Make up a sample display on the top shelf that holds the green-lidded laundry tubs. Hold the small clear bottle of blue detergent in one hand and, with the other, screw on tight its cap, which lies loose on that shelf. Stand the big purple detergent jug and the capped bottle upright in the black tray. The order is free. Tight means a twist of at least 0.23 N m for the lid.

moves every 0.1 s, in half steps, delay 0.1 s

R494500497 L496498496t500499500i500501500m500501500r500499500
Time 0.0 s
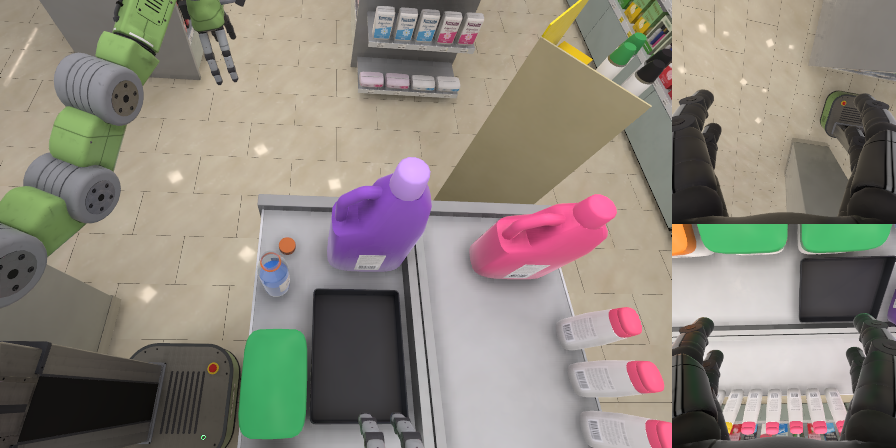C564 R521611226500600500500500600126t518426647i518574647m482574647r482426647e450575210 L445650433516599500515497401126t518574647i518426647m482426647r482574647e410615365

R497498500500500497500t500506500i500494500m500494500r500506500 L499498493503502500500t500498501i500502501m500502501r500498501
R500496506500498494500t500512500i500489500m500489500r500511500 L502498490504506499500t500490503i500515504m500515504r500485504
R508490514498494489500t500511500i500489500m500489500r500511500 L508498479509516497500t500498500i500503500m500503500r500497500e506528486
R517482527498492480500t500509499i500490499m500490499r500510499 L515496469516528496500t500493502i500511503m500511503r500489503e508542473
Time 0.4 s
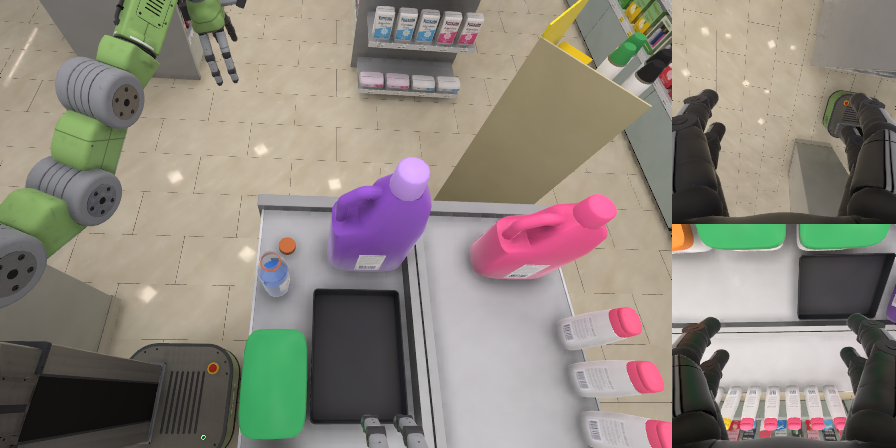C564 R522610227502600500500500600119t518432647i518567647m482567647r482433647e450576210 L446650433516599501513499401125t518571648i518430648m482430648r482570648e410616364

R523476539499490476500t500506500i500489500m500489500r500511500e505514528 L523498457521538496500t500483503i500526503m500526503r500474503
R525474545498488474500t500505500i500489500m500489500r500511500e500512530 L529496446526546498500t500499500i500501500m500501500r500499500
R524472549498488472500t500505500i500495500m500495500r500505500e503518535 L531496436530552497500t500494500i500510500m500510500r500490500
R522478550500490473500t500507500i500496500m500496500r500504500 L532498429531556495500t500512496i500481495m500481495r500519495
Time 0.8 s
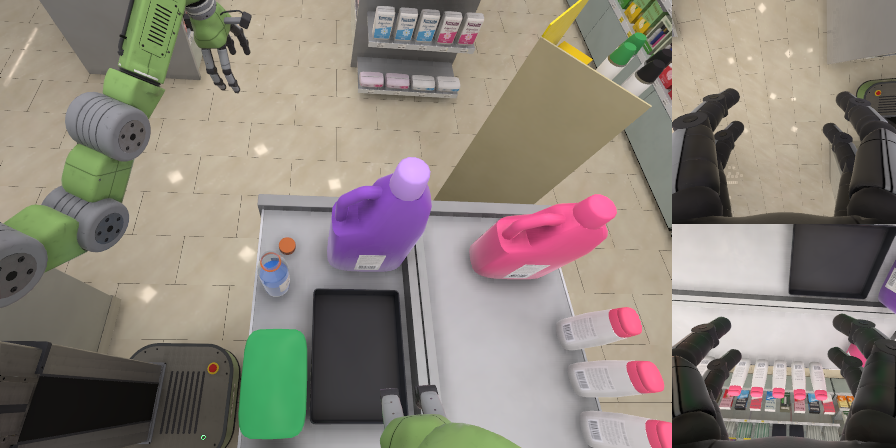C564 R529605237520598498491503600093t518443647i518552647m482552647r482448647e451579215 L452650423521597514482518403099t518560650i518446651m482446651r482554651e410626355

R519480553501490472500t500502500i500499500m500499500 L534496425531558495500
R516484556501490475500t500507500i500482499m500482499r500518499e509542539 L532496423533560497500
R514492558502490476500t500499500i500498500m500498500r500502500 L534498422533560497500
R512492560502488476500t500502500i500497500m500497500r500503500 L532496420533560497500
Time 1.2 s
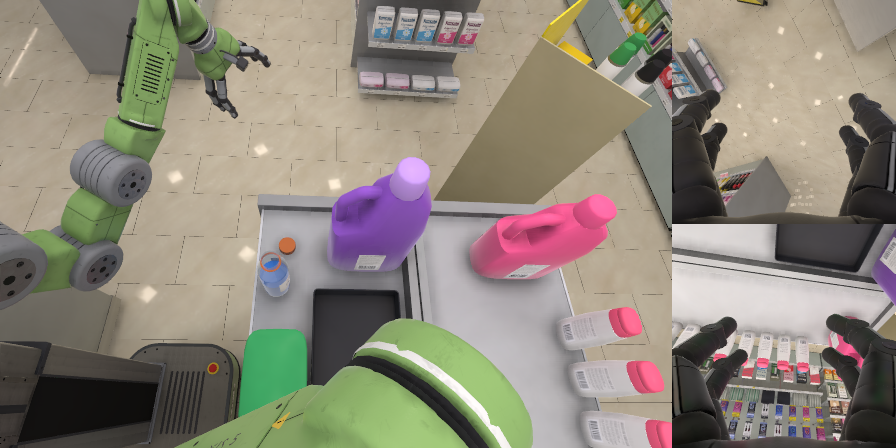C564 R535601249538593500485506599077t518450647i518543647m482543647r482457647e452586223 L460649408533590527445542428122t518569647i518431647m482431647r482569647e409639340

R508494561502488476500t500501500i500507500m500507500r500493500 L531496419534560498500
R505492561505490476500 L531498419534558498500
R501494562505490476500 L531498416533558500500
R499496564506490478500 L531498416533560500500
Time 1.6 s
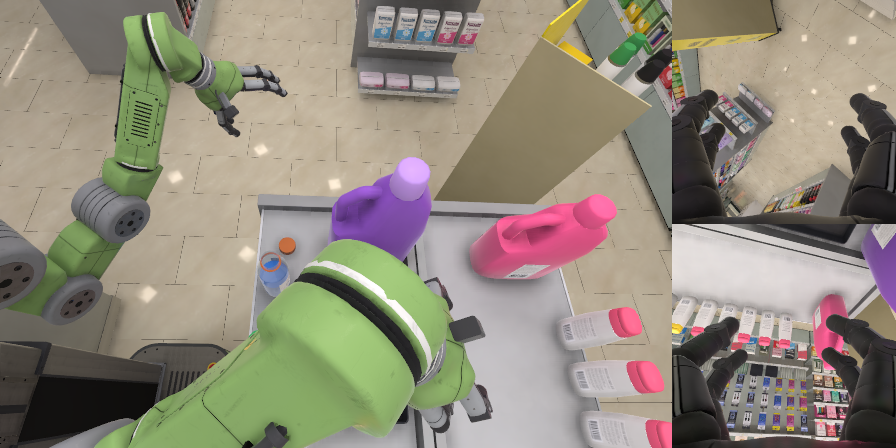C564 R538599264553585506478507597081t518451647i518548647m482548647r482452647e453595231 L467649391548582532423557471123t518570647i518430647m482430647r482570647e406651328

R496498566506490478500 L530500418535560500500
R493498566506490478500 L530502418535558500500
R489500565508490479500 L531500416535558500500
R486502565509490481500 L531500416535558500500
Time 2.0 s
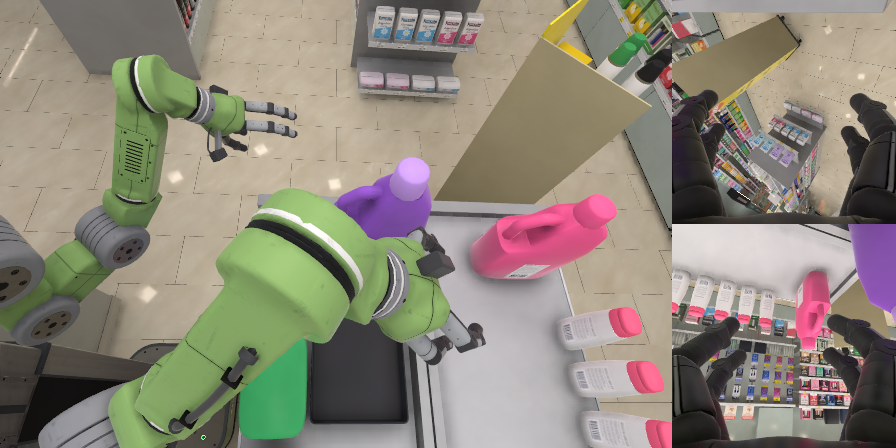C564 R538599277564576513472507596081t518451647i518549647m482549647r482452647e451605239 L474648376560574530420558515124t518570647i518430647m482430647r482570647e404662319

R484506567511490482500 L533500418535558500500
R481508567509488483500 L533500418535558500500
R478510567509488483500 L534502419535556500500
R474514568509488483500 L535504421537554498500
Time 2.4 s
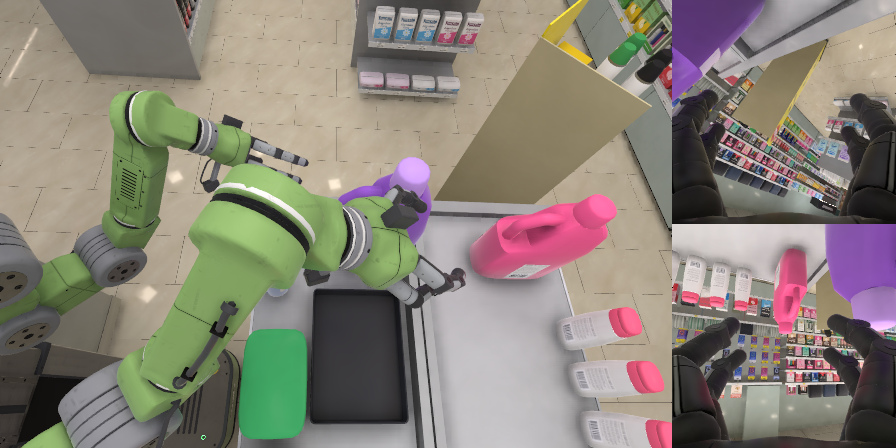C564 R535600295573564524465505593081t518451647i518549647m482549647r482452647e448614246 L483649355572566520441545567124t518570647i518430647m482430647r482570647e403668312

R468518568510488485500 L541502421538554500500
R467520567512488486500 L545502419538556500500
R465522562510490488500 L549506424538552500500
R465524557509490489500 L552506432537546498500
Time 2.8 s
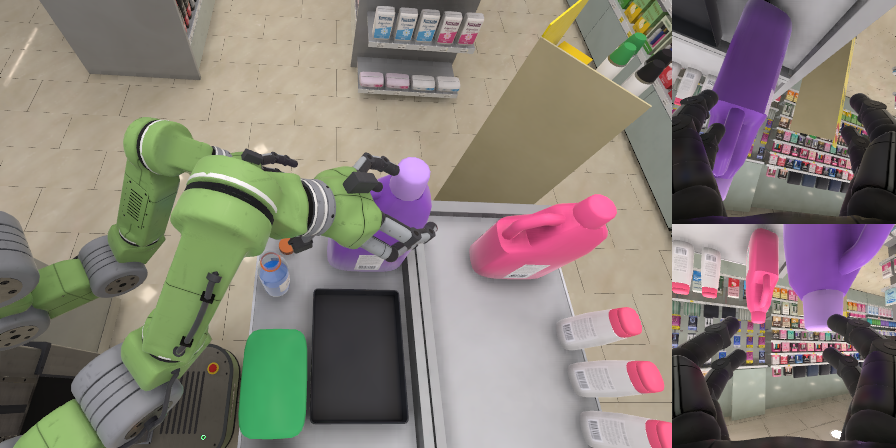C564 R529604311576554535457502590081t518451647i518549647m482549647r482452647e444625252 L493650338578562507475520595124t518570647i518430647m482430647r482570647e403671307

R472520543507492493500 L543504446530536500500
R481514526506494495500 L528504463520524501500
R487506512 L515502481510512499500
L503498492
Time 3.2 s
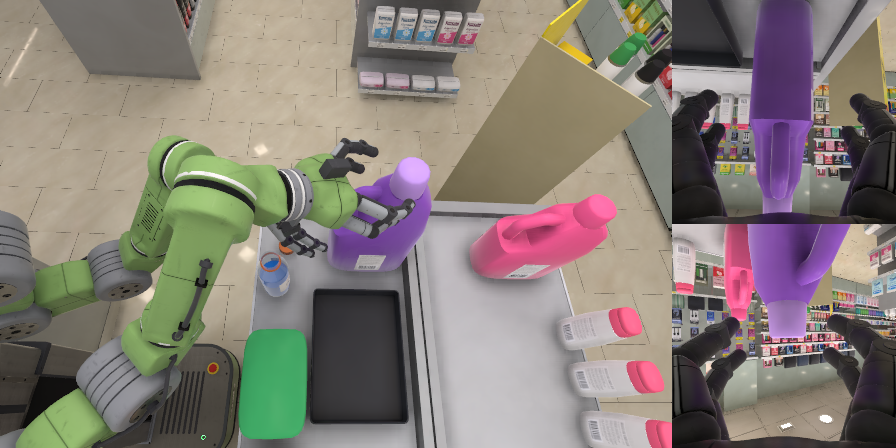C564 R524608320577548541453500588081t518451647i518549647m482549647r482452647e440633256 L502651328579562501498500600123t518570647i518430647m482430647r482570647e407671305

R494498497
L496498498500500500500
hold
hold
L497498497
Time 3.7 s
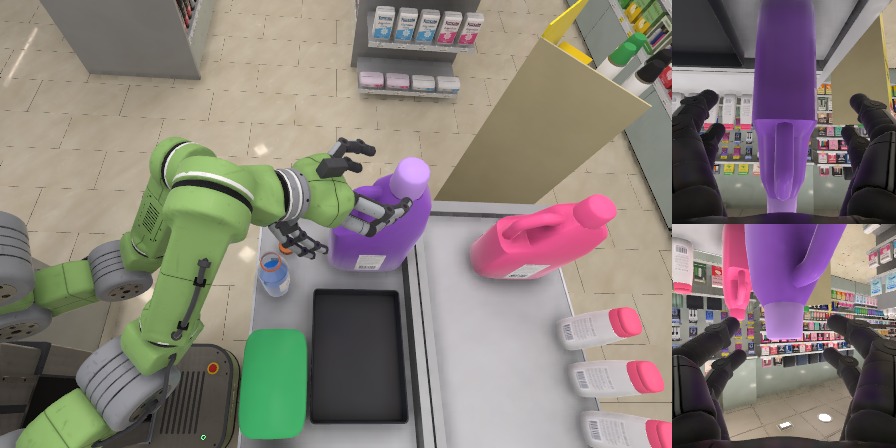C564 R524608320577548541453500588081t518451647i518549647m482549647r482452647e439634256 L502651328579562501499500600124t518570647i518430647m482430647r482570647e407671305

hold
R496496493 L495496494
hold
hold
hold
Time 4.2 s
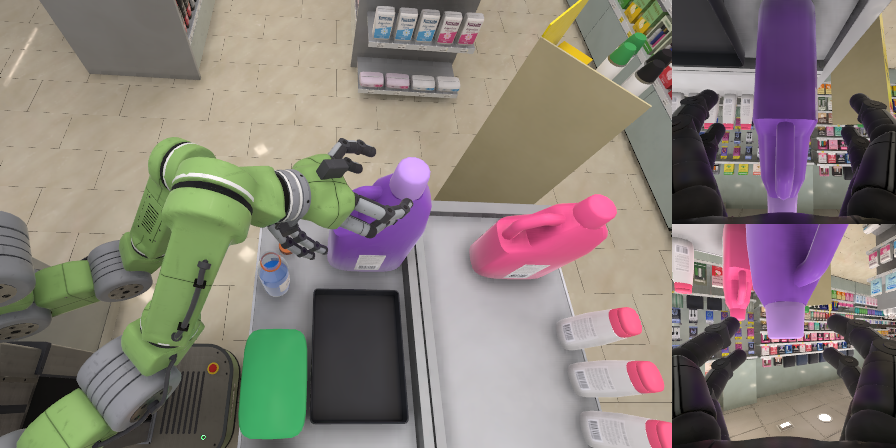C564 R524608320577548541453500588081t518451647i518549647m482549647r482452647e440634256 L501651327579562501499500600124t518570647i518430647m482430647r482570647e407671305

R503502500 L507502499
R511508506 L518506499e518504505
R522516512501498501500 L534512498
R532522517t500503500i500497500m500497500r500502500 L545518499t500496500i500503500m500503500r500497500
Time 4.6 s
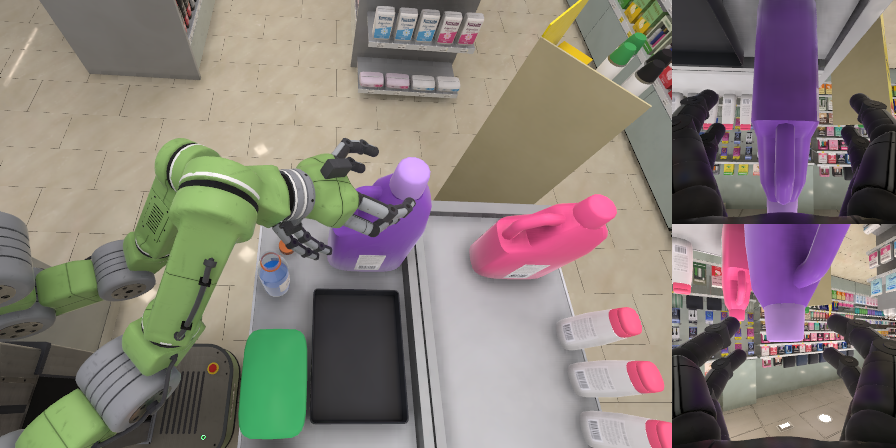C564 R525609321577548541453500588081t518451647i518549647m482549647r482452647e440634256 L503652328579562501499500600124t518570647i518430647m482430647r482570647e409671305

R536522518t500506500i500493500m500493500r500507500 L548516499t500494500i500505500m500505500r500495500
R536518518t500502500i500498500m500498500r500502500 L544512500i500505500m500505500r500495500
R529512517t500505500i500493500m500493500r500507500 L537508498t500497501i500506502m500506502r500494502
R522506512t500499500i500502500m500502500r500498500 L533506497t500488502i500520503m500520503r500480503
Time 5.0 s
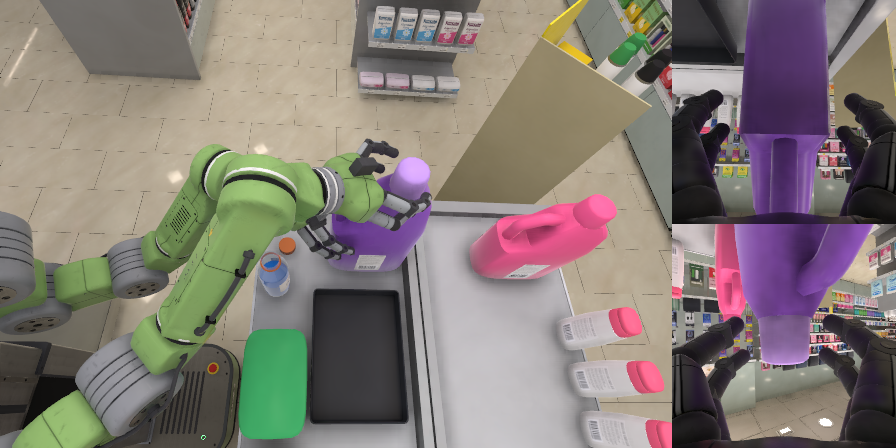C564 R535614326576549542452500588073t518455647i518544647m482544647r482456647e442629255 L515656328578562501499500600113t518564647i518435647m482435647r482565647e415671306

R515502508m500502500r500498500 L524504497t500501500i500501500m500501500r500499500
R510502502 L514502498t500495501i500510501m500510501r500490501
R504500499i500501500 Lt500506498i500490497m500490497r500509497
L500500497500498500500i500492498m500493498r500507498
